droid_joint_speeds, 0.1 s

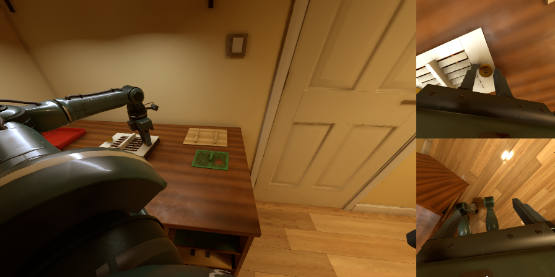R joints 111 45 -89 114 -70 98 -109, 384 -163 167, 0 0 -100, 0 -100 0, 110. L joints 73 109 -76 95 95 -88 -12, 257 619 55, 0 1 -100, 4 -100 -1, 35. Torso joints 248. Base. Head 45 34. Camera 92 62 415, 59 59 -56, 71 -71 0

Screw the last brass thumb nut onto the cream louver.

[0.01, -0.01, 0.01, -0.01, 0.01, 0.01, 0.00, 0.00, -0.01, -0.02, 0.03, -0.03, 0.01, -0.04, 2.25, 0.68, -0.007, 0.000, 0.000, 0.00, 0.00, 0.00]
